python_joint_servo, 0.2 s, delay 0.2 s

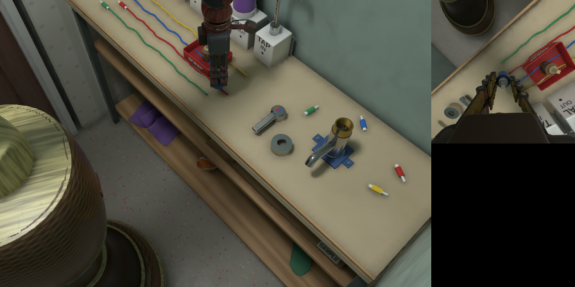R joints -20 26 36 85 0 33 -146, 581 196 85, 1 0 -100, 24 97 0, 33. Torso joints 266. Camera 310 -536 973, 18 50 -85, 94 -35 0
arm.servo_j([-0.343, 0.450, 0.628, 1.478, -0.008, 0.575, -2.547])
arm.gripper.move(0.033)
torso.move(0.266)

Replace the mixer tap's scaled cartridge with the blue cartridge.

arm.servo_j([-0.228, 0.422, 0.554, 1.436, 0.001, 0.724, -2.029])
arm.gripper.move(0.000)
